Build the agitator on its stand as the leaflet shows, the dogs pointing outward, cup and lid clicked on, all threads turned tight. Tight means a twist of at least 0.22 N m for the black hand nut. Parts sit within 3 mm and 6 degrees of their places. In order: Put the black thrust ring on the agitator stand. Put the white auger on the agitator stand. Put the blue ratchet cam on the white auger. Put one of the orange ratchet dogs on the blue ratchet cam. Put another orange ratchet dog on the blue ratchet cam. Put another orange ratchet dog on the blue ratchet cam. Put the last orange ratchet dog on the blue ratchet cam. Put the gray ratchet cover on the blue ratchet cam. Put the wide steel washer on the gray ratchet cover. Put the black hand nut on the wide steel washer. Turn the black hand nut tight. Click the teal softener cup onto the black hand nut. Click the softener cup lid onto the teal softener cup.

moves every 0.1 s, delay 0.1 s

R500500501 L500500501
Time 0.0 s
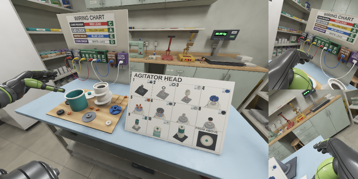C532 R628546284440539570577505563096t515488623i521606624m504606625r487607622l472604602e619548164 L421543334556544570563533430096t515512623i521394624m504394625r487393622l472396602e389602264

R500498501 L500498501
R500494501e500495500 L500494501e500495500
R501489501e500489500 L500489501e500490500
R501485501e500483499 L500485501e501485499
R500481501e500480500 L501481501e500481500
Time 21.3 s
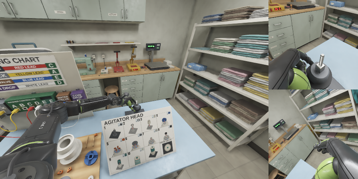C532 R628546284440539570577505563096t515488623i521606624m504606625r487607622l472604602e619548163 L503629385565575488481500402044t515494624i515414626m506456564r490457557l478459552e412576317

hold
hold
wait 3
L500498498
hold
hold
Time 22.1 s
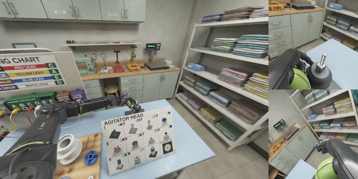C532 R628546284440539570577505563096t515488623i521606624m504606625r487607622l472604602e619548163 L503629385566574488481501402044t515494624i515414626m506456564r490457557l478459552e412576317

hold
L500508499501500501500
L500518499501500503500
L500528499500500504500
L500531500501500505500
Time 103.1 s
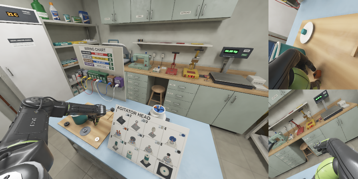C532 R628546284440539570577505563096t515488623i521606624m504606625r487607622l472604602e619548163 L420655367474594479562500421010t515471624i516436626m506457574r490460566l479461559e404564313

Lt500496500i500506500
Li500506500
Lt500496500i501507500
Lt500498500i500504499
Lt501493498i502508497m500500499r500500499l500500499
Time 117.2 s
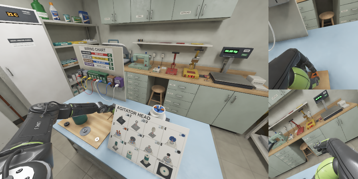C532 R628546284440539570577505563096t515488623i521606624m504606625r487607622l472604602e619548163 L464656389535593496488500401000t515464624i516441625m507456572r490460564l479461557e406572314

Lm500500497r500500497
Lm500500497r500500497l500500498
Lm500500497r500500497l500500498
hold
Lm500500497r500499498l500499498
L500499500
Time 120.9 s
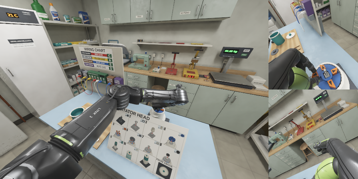C532 R628546284440539570577505563096t515488623i521606624m504606625r487607622l472604602e618548163 L543611365513595529587503451001t516464624i516441625m507455563r490457556l478458551e485557325

hold
L498500499
Lt501488496
hold
L500500502500501500500
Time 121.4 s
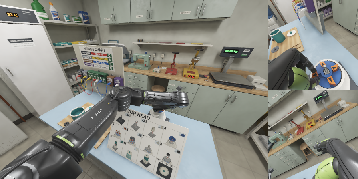C532 R628546284440539570577505563096t515488623i521606624m504606625r487607622l472604602e618548163 L544614364513595529588503452001t516464624i516441625m507455563r490457556l478458551e486558324

L500501504500502500500
L500502504500503500500
L499502502
L498502500
L498503500
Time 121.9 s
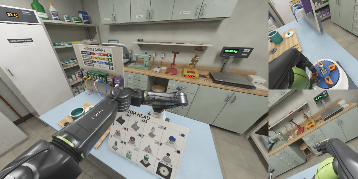C532 R628546284440539570577505563096t515488623i521606624m504606625r487607622l472604602e618548163 L544615366514595528586503449001t516464624i516441625m507455563r490457556l478458551e486559324

L499503500
hold
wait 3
L498499499
hold
L498499499
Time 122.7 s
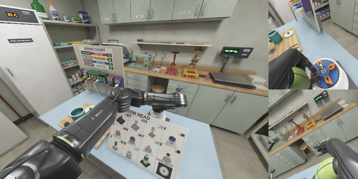C532 R628546284440539570577505563096t515488623i521606624m504606625r487607622l472604602e618548163 L544616366514595528586503449001t516464624i516441625m507455563r490457556l478458551e486560324

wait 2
Lt500494498i501506498
Lt500499500i500501500
Lt500502500i500498500
Lt500504500i500496500
Lt500504500
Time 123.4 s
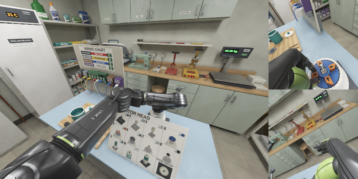C532 R628546284440539570577505563096t515488623i521606624m504606625r487607622l472604602e618548163 L544616366514595528586503449004t516466624i516438625m507455563r490457556l478458551e486560324

hold
Lt500503500
hold
Li500501500
Lt500502500
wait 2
L496489500
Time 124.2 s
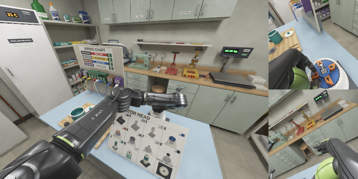C532 R628546284440539570577505563096t515488623i521606624m504606625r487607622l472604602e618548163 L544616366514595528586503449009t516470624i516437625m507455563r490457556l478458551e486560324

L491479502
L474476507500502499500i500499500m500501504r500501502l500500502
L456479513501504499500t499506500i499493500r500502506l500501503e452483515
L443483518501505498500t499511500i499488500m499501508r500501505l501502506e440486515
L437487519501505498500m499500505e434489510
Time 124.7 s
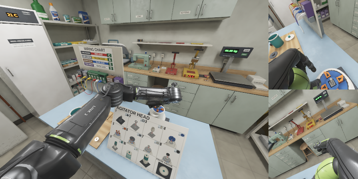C532 R628545284440539570577505563096t515488623i521606624m504606625r487607622l472604602e618548163 L534607369515595529585503447012t516472624i516435625m507456566r490458559l478459553e474554329

L435490519501505498500m500499504r500500502l500500503e432491504
L435492517501505498500m500500502r500500502l500500502e433495498
L435493514501504498500m500500502r500500502l500500502e433498492
L433497511502504498500m500501503r500500502e434500486
L433502506m500500502e438504481
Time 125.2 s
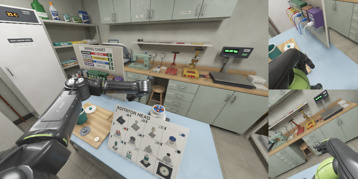C532 R628545284440539570577505563096t515488623i521606624m504606625r487607622l472604602e618548163 L498603379522593529579500439026t515482624i515425625m506456572r490459564l478460559e431550328

L433504502501500499500r500501501l500501501e441505476
L434508498501499499500r500501501e445508472
L434510494502499499500e448508467
L436514490
L437517485501499500500
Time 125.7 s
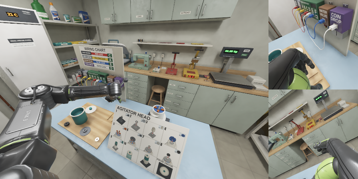C532 R628546284440539570577505563096t515488623i521606624m504606625r487607622l472604602e619548163 L463607378524592531579500438026t515482624i515425625m506456574r490460565l478461560e401554311

L439519481501497500500
L440522477501496499500
L444525473501495499500
L448526470501493500500
L451528466501492500500
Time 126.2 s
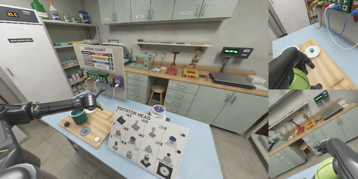C532 R628546284440539570577505563096t515488623i521606624m504606625r487607622l472604602e619548163 L435618368524591533582500442026t515482624i515425625m506456574r490460566l478461560e385559292

L454530463501491500500
Re500500500 L456530463500492500500e487501459
L459531464500492500500e490501463
L467531471500493499500
L476530479500495500500
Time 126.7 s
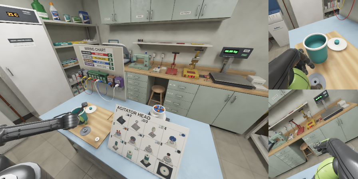C532 R628545284440539570577505563096t515488623i521606624m504606625r487607622l472604602e619548163 L408635348518591538590500457026t515482624i515425625m506456574r490460566l478461560e376559268

L487525489
L495521495
L499512499
hold
hold
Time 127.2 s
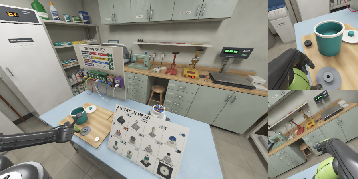C532 R628545284440539570577505563096t515488623i521606624m504606625r487607622l472604602e619548163 L403646343517591539591500459026t515482624i515425625m506456574r490460566l478461560e376559270

hold
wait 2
L501499501
L502500502
hold
hold
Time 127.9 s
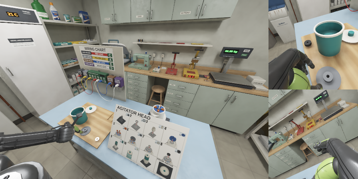C532 R628545284440539570577505563096t515488623i521606624m504606625r487607622l472604602e619548163 L404646344517591538591500459026t515482624i515425625m506456574r490460566l478461560e377559271

hold
L503504508
L507510515
L508514517500499499500
L507516515
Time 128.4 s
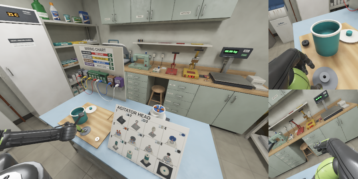C532 R628545284440539570577505563096t515488623i521606624m504606625r487607622l472604602e619548163 L405649348517591538591500459026t515482624i515425625m506456574r490460566l478461560e379560278

L505515510
L502513503
L500507500
hold
hold
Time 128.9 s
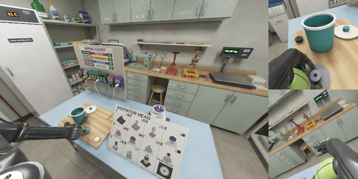C532 R628545284440539570577505563096t515488623i521606624m504606625r487607622l472604602e619548163 L407655351517591539592500460026t515482624i515425625m506456574r490460566l478461560e382561285

hold
Lt500496500i500505500
hold
hold
Lt500497500i500505500
hold
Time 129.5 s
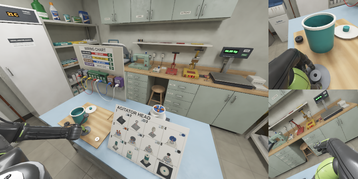C532 R628545284440539570577505563096t515488623i521606624m504606625r487607622l472604602e619548163 L407655351517591539592500460021t515478624i515429625m506456574r490460566l478461560e382561285

Lt500497500i500505500
Lt500497500i500505500
Li500505500
Lt500499500i500503499
Lt501494499i501506498m500500498r500500499l501499498
Lt501489498i502510497m500500497r500500497
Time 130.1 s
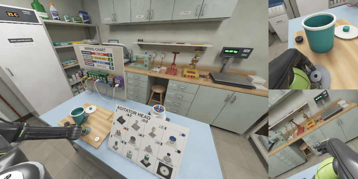C532 R628545284440539570577505563096t515488623i521606624m504606625r487607622l472604602e619548163 L407655351517591539592500460016t515476624i515434625m506456574r490460565l478461560e382561285

Lt501493499i501506499m500500497l501499497
Lt500496499i500503499m500500497r500500497
Lt500497499m500500497r500500497l500500498
Lm500500497l500500498
Lm500500497r500499498
hold
L500498500
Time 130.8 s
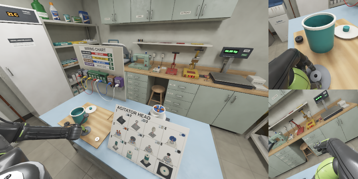C532 R628545284440539570577505563096t515488623i521606624m504606625r487607622l472604602e619548163 L407655351517591539592500460016t515476624i515434625m507456567r490459560l479460555e382561285

L500491500
L501482500500501500500
L506472503501504500500
L514465508501509500500
L527463516500516500500
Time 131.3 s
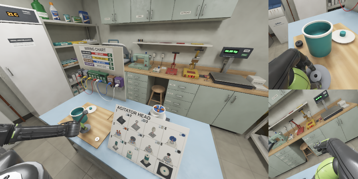C532 R628545284440539570577505563096t515488623i521606624m504606625r487607622l472604602e619548163 L409647352519590538590500456016t515476624i515434625m507456567r490459560l479460555e380560280

L539462524500522500500
L546463527500525501500
L548463528500527501500t501494499i501506499l500499499
L549464527500527500500t500495499i500504499r499499499
L550465524501527500500t501494499i501505499
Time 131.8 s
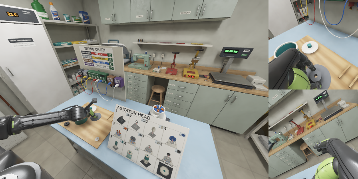C532 R628545284440539570577505563096t515488623i521606624m504606625r487607622l472604602e619548163 L431627365532591527564500423015t515476624i515435625m507456566r490459560l479460554e380559281

L552466521501526500500t501493499i501507499m500500499r500499499l500500499
L554468519500525500500t501494499i501506499
L557470517500524500500t500496500i500504499
L558473514500523500500m500500501
L559475511501523500500r500501501l501500501
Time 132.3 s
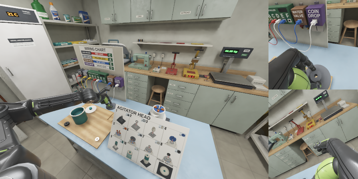C532 R628545284440539570577505563096t515488623i521606624m504606625r487607622l472604602e619548163 L464609375541591508518500402015t515476624i515434625m507456566r490458559l478459553e389558299

L560476509501523500500e529491534
L561479506500523500500e533488534
L563482504500522499500t501495499i501505499
L564487501500520499500t501496499
L564489498501518500500t501495499
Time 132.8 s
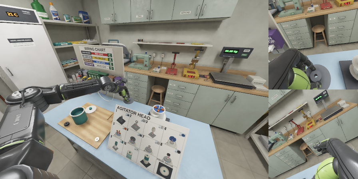C532 R628546284440539570577505563096t515488623i521606624m504606625r487607622l472604602e619548163 L497600378541591490477500403015t515475624i515434625m507456567r490459560l479459554e407554317

L564492496501516500500t501494499i501506499m500500499r500499499l500500499
L564495494501516500500t500495499i500505499e548498524
L565498492500516499500t500496499e551498521
L563499491500515499500t500495499m500500501
L557502491501514499500t501494499i501506499m500499500
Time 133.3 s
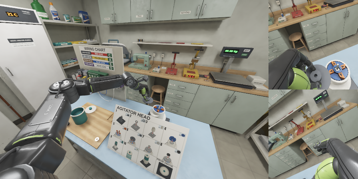C532 R628546284440539570577505563096t515488623i521606624m504606625r487607622l472604602e619548163 L529598375537591479451500413015t515475624i515434625m507456566r490458559l479459553e428553327

L549505492501512500500t501493498i501507498m500499499r499500499
L532510495501508500500t501492498i502509498m500499498r499500498l500499499
L516512498500504499500t500493498i501507498m500500498
L503509500500501499500t501492499i501508498r500499498l500499498
Lt500496499i500505499r500499499l500500499
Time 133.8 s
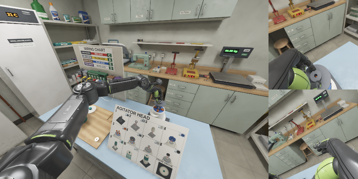C532 R628546283440539570577505563096t515488623i521606624m504606625r487607622l472604602e618548162 L548603372533591474438500422015t515475624i515435625m507455564r490458557l478458552e448557331

Li501504499m500500501r500500501l501501501
Lt501496499m500500502r500501502
L499499499i500504499r500501502l501501502
Li500504499m500500502
L498500499
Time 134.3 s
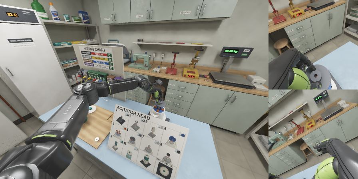C532 R628546283440539570577505563096t515488623i521606624m504606625r487607622l472604602e618548163 L548603372533591475438501422016t515475624i515434625m507456565r490458558l479460553e448558331

L497502498500500499500
L497503497
L498503498
L499503499
L499504499
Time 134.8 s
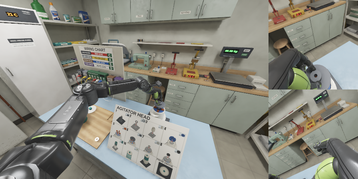C532 R628546283440539570577505563096t515488623i521606624m504606625r487607622l472604602e618548163 L547605372534591475438501421016t515475624i515434625m507456566r490458559l479460553e447558331

L499504499
L498504499
L498504499e501500500
L498504499e501500500
L499503500e502502500
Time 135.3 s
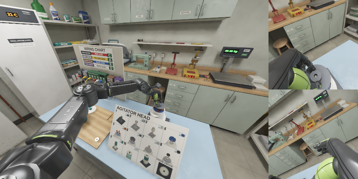C532 R628546283440539570577505563096t515488623i521606624m504606625r487607622l472604602e618548162 L547608372534591474438501422016t515475624i515434625m507456566r490458559l479460553e447560331

L499504499e501501500
L499503499
L498504499
L498503500
L498504500
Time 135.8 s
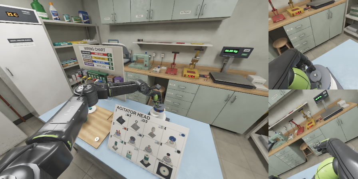C532 R628545283440539570577505563096t515488623i521606624m504606625r487607622l472604602e618548163 L547610372534591474438501422016t515475624i515434625m507456566r490458559l479460553e447560331

L499504499
L499503499
L499503499
hold
hold
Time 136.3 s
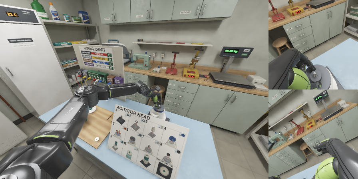C532 R628545283440539570577505563096t515488623i521606624m504606625r487607622l472604602e618548163 L547612372534591474438501422015t515475624i515434625m507456566r490458559l479460553e447561331

hold
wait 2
L497499499
hold
L497498498
hold
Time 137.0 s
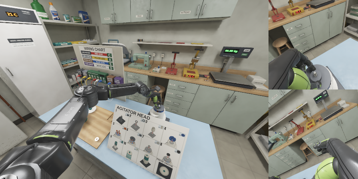C532 R628545283440539570577505563096t515488623i521606624m504606625r487607622l472604602e618548163 L547612372534591474438501422015t515475624i515434625m507456566r490458559l479460553e446561331

L498499499i501506499r500500501
Lt500497500i501507499
Lt500499500i500503500r500500499
Lt500501500i500499500r500500499
Lt500503500i500497500
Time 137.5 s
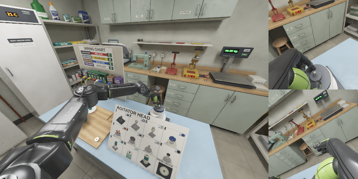C532 R628545283440539570577505563096t515488623i521606624m504606625r487607622l472604602e618548162 L546612371534591474438501422016t515475624i515432626m507456566r490458559l479460554e446561331

Lt500505500i500495500
Lt500503500
Li500496500m500500502r500500502l500500501
Lt500501500m500501505r500500503l500500503
Lm500501505r500500503
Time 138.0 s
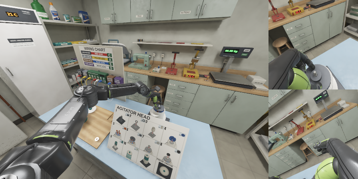C532 R628545283440539570577505563096t515488623i521606624m504606625r487607622l472604602e618548163 L546612371534591474438501422023t515479624i515426626m507456569r490458560l478460555e446561331

Lm499501505r500500503l500500503
Lt500501501
Lm500500502r500500502l500500502
Lr500500502
hold
Lr500501501l501501501
Lr500501501
L497492499
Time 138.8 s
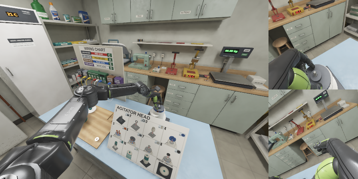C532 R628545283440539570577505563096t515488623i521606624m504606625r487607622l472604602e618548163 L547612371534591474438501422024t515480625i515425626m507457574r490459565l478460559e446561331

L494482500
L480480502500504499500
L461487505499510499500t500501500
L445496507498514499500
L437501508497515498500e467512492
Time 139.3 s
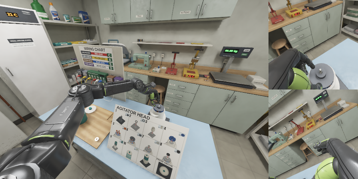C532 R628545284440539570577505563096t515488623i521606624m504606625r487607622l472604602e618548163 L538606373533590472433501426024t515480625i515425626m507457574r490459566l479461559e439560330

L435506507497515498500e470510491
L436507505497516498500
L437510501498514499500
L437512498498512499500
L437515495498510499500
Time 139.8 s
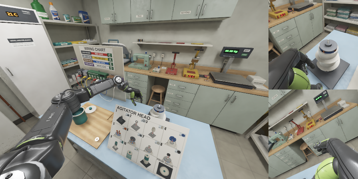C532 R628545284440539570577505563096t515488623i521606624m504606625r487607622l472604602e619548162 L505609375526588460416500446025t515481625i515425626m507457574r490459566l479461559e424567325

L438517491498509499500
L439520488498508499500e477504487
L441521485498507499500
L443522481498505500500
L445524477498504500500
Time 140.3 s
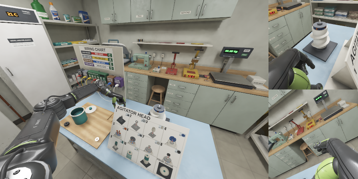C532 R628545284440539570577505563096t515488623i521606624m504606625r487607622l472604602e619548163 L470620369521586453408501461025t515481625i515425626m507457574r490459566l479461559e407571315

L448525472498501500500
L450526469499498500500
L451526467499496500500
L455526466499496500500
L463528470499496500500
